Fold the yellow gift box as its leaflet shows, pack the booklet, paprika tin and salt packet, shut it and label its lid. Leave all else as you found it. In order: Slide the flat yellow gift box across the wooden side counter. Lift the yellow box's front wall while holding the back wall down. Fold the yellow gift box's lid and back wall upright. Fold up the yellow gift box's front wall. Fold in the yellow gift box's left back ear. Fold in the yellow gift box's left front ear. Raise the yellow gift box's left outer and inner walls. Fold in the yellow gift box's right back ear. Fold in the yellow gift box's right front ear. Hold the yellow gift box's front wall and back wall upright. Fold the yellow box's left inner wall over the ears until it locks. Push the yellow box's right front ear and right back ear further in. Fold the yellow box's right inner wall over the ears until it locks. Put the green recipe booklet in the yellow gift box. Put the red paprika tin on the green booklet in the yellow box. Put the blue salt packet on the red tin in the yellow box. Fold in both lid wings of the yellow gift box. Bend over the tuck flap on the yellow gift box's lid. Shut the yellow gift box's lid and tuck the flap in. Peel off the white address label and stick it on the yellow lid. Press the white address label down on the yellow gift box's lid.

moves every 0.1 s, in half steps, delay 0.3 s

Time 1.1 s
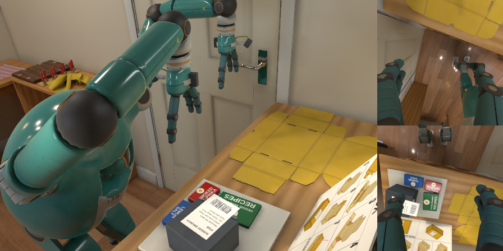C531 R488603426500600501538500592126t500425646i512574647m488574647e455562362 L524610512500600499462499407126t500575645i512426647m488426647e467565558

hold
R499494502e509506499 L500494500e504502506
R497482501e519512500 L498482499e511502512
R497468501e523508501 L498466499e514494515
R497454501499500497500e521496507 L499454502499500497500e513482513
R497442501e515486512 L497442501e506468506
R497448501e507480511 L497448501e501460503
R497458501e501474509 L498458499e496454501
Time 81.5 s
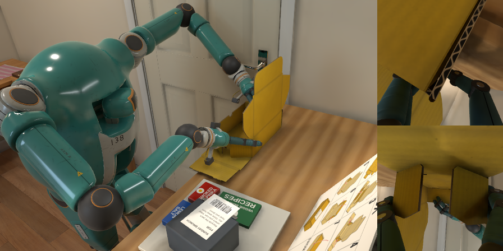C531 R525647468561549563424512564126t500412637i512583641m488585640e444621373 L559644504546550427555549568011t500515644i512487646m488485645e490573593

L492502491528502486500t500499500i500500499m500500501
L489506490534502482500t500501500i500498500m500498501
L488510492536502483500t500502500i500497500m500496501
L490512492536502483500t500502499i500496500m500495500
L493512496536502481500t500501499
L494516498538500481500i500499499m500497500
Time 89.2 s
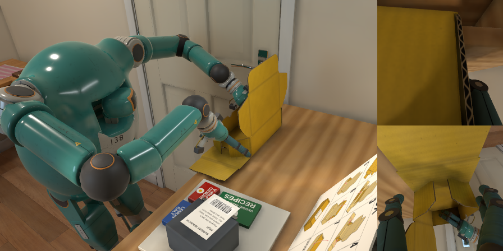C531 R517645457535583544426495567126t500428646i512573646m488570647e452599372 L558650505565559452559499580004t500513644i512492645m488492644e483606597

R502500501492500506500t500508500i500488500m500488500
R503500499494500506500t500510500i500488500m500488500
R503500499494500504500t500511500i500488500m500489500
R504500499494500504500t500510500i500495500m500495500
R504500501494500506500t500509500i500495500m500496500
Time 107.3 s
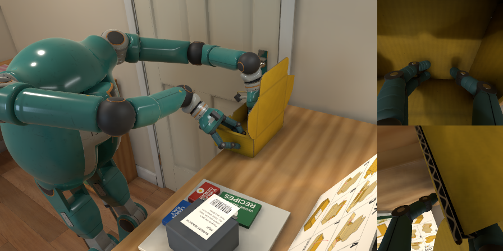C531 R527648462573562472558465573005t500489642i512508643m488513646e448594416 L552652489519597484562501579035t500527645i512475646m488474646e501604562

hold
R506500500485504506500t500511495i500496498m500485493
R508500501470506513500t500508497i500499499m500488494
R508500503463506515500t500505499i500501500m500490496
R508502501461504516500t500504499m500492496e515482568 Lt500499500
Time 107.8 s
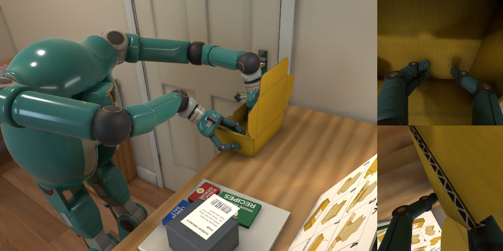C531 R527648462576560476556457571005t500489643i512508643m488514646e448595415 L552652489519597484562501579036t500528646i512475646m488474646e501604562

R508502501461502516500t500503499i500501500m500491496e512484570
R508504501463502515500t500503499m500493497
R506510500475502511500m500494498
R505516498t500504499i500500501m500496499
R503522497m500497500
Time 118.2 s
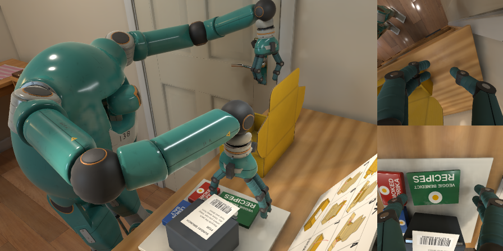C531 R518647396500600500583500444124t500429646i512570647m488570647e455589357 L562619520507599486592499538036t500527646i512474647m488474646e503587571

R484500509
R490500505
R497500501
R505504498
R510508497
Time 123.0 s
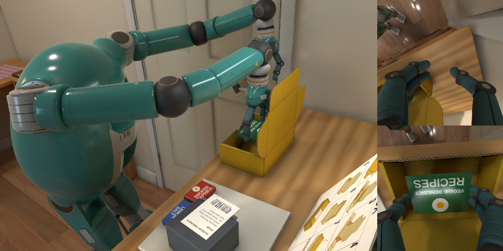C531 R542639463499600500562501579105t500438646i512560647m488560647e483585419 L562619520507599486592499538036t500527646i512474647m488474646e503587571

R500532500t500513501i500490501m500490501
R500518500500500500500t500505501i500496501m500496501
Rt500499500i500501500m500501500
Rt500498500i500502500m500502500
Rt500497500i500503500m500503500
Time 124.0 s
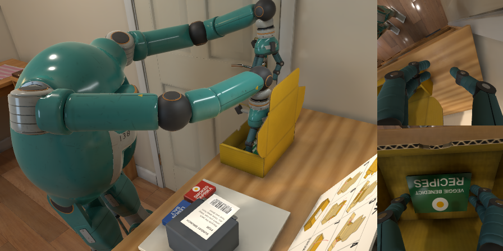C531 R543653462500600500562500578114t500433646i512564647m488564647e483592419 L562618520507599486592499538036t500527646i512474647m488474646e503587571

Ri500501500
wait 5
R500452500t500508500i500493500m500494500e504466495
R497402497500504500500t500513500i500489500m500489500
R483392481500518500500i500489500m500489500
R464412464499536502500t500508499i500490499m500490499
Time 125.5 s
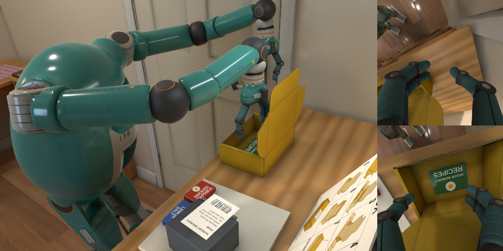C531 R534630454500600499583500555091t500444646i512552647m488552647e481581400 L562619520507599486593499538036t500527646i512474647m488474646e503587571

R430502432497570501500t500509500i500497500m500497500
R432502432499572504500t500498500
R432504432497572503500t500502500i500494499m500493499
R432504432497570501500t500503500i500499500m500499500
R434510433497568501500e444496430
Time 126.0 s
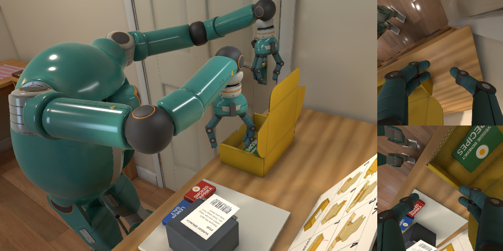C531 R515629435499600497600501491071t500454646i512542647m488542647e471581376 L562618520507599486593499538036t500527646i512474647m488474646e503587571

R440538439497554501500t500504500
R452560450497538501500
R472544469499520502500
Rt500501500
hold
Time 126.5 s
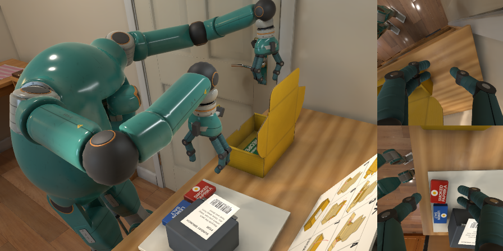C531 R497635418497600496578500438067t500457646i512540647m488540647e456584358 L562618520507599486593499538036t500527646i512474647m488474646e503588571

R501500503500500500500
hold
R498504499
R499528497
R498552495500502500500
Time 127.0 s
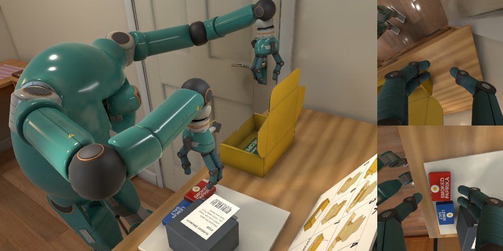C531 R495639415497600496574500433066t500458646i512540647m488540647e455585357 L562618520507599486592499538036t500527646i512474647m488474646e503588571

R498556495
R499544497
R498524499
hold
R500500500
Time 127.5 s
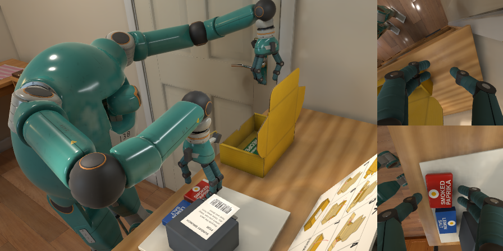C531 R495649414496600496574500432066t500458646i512540647m488541647e454591356 L562619520507599486593499538036t500527646i512474647m488474646e503588571

Rt500504500i500496500m500496500
Rt500512500i500488500m500488500
Rt500512500
Rt500504500i500498500m500497500
Rt500504499i500497499m500497499
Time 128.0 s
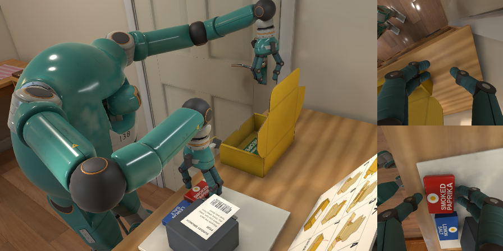C531 R495651414496600496574500432059t500461646i512537647m488537647e454591356 L562618520507599486593499538036t500527646i512474647m488474646e503588571

Rt500510497i500493498m500493498
Rt500516496i500488497m500488497
hold
Rt500515497i500487498m500487498
Rt500515496
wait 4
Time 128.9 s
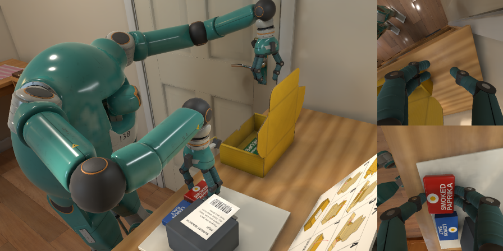C531 R495651414496600496574500432047t500468645i512531646m488531647e454591356 L562618520507599486592499538036t500527646i512474647m488474646e503588571

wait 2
R502450501
R505402504
R513388513500490500500
R523404525500478500500e527448526
R545442543500458500500
R564482560500440500500
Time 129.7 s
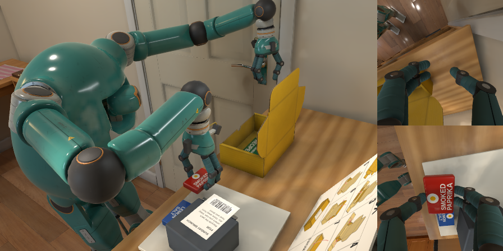C531 R496634415497600496576500435047t500468645i512531647m488531647e455583357 L562618520507599486592499538036t500527646i512474647m488474646e503587571

R571506569500432500500
R571506571501430498500
R569506570501430498500
R570506568501430498500
R571506569501430498500
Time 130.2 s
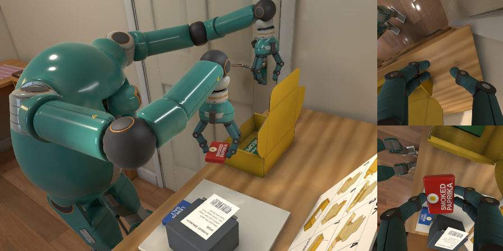C531 R512628431499600496599501483047t500468645i512531647m488531647e470580374 L562619520507599486592499538036t500527646i512474647m488474646e503587571

R571506569499430497500
R571504569499430496500
R570508566499430497500
R565524563497434497500
R557544556499444497500
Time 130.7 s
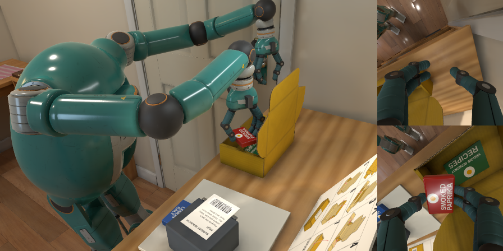C531 R532629450501600497588500548047t500468645i512531647m488531647e481580399 L562619520507599486592499538036t500527646i512474647m488474646e503587571

R536570531499466497500e502526556
R515584512
R504570499501498496500
R501546498t500511498i500491498m500491498
R500520500t500504499i500497499m500497499
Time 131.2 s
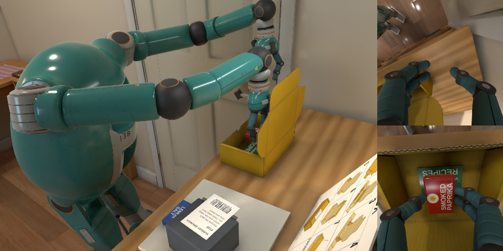C531 R544644462503600496562501579047t500468645i512531647m488531647e483585418 L562618520507599486592499538036t500527646i512474647m488474646e503587571

R499506502500500500500t500499500i500501500m500501500
Rt500498500i500502500m500502500
Rt500497500i500503500m500503500
R501500498t500496500i500504500m500504500
Rt500494500i500506500m500506500
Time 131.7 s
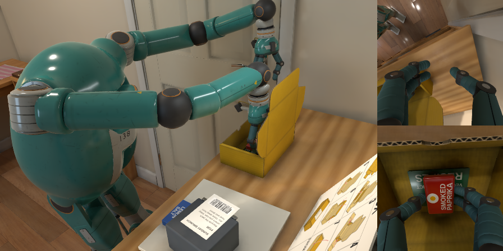C531 R544650462504600497562500579050t500466645i512533647m488533647e483589418 L562618520507599486593499538036t500527646i512474647m488474646e503587571

hold
Rt500497500
hold
hold
hold
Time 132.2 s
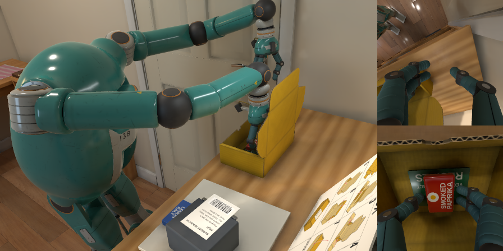C531 R544650461504600497562500579063t500460645i512539646m488539647e483589418 L562619520507599486592499538036t500527646i512474647m488474646e503587571

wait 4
R498452499t500492500i500508500m500508500
R495408496t500483500i500517500m500517500
R476402477t500483500i500517500m500517500
R454428455e494462420
R439460432e484480393
R427488422e475498383
R420500418501500503500e465506386
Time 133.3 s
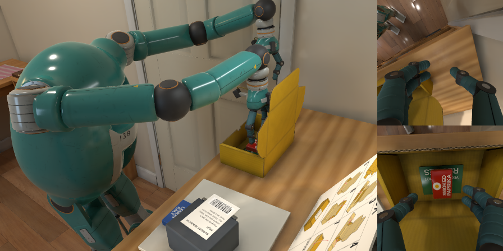C531 R540633458505600497562500579093t500444646i512554647m488554647e482580408 L562618520507599486592499538036t500527646i512474647m488474646e503587571

R420502418e457506392
R420502418
R420506418501498504500
R420502418
R420502418
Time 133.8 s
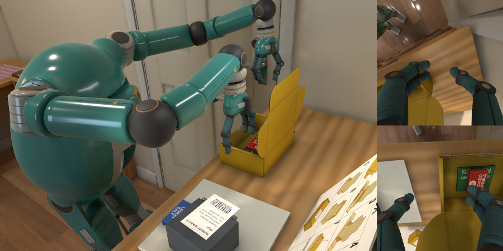C531 R520629437506600497561499579098t500442645i512557647m488557647e472580377 L562618520507599486593499538036t500527646i512474647m488474646e503587571

R420502418
R422504418
R422506418
R426510420
R436536429e407492451
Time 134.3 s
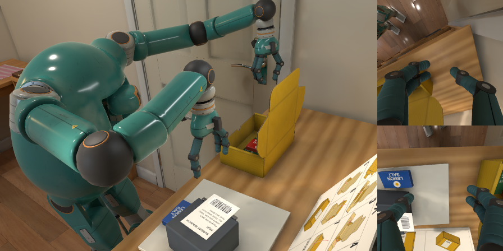C531 R498630414505600497561499579098t500442645i512557647m488557647e451580354 L562618520507599486593499538036t500527646i512474647m488474646e503587571

R451560447e424502463
R474544470
R492516491
hold
hold
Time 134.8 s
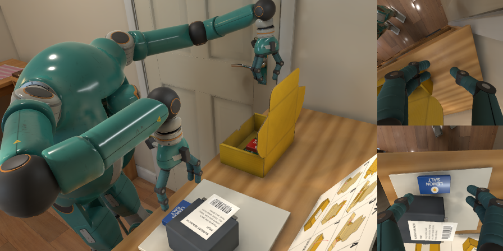C531 R481639396504600497561500579098t500442645i512557647m488557647e430579342 L562619520507599486593499538036t500527646i512474647m488474646e503588571

R501528496500502500500
R502554494502504501500
R502558494
R503544497
R502524501
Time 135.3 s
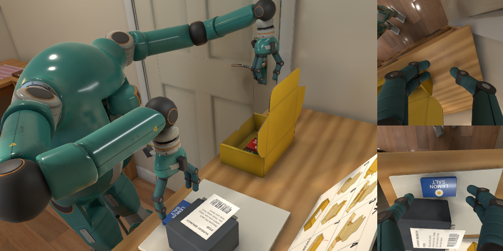C531 R481643396504600497562500579098t500442645i512557647m488557647e429582342 L562618520507599486592499538036t500527646i512474647m488474646e503587571

hold
R500500500
Rt500506500i500496500m500496500
Rt500513500i500488500m500488500
Ri500488500
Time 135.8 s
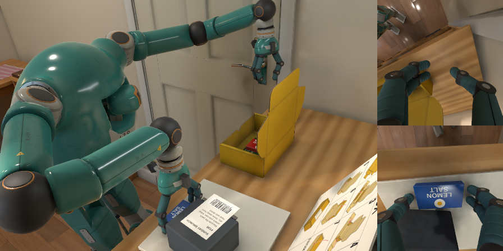C531 R481651395504600497562500578098t500442645i512557647m488557647e430585342 L562618520507599486593499538036t500527646i512474647m488474646e503587571

Ri500495500m500490500
Rt500496500m500499500
Rt500503501i500494500m500495500
Rt500510500i500489500m500491500
Rt500514500i500489500m500490500
Rt500518499i500486500m500487500
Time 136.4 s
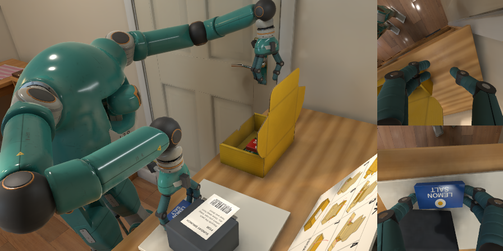C531 R481651395504600497562500578084t500449646i512549647m488549647e430585342 L562618520507599486592499538036t500527646i512474647m488474646e503587571

Ri500486499m500487499
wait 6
R498452499
R499404502
R507388511
R517404525
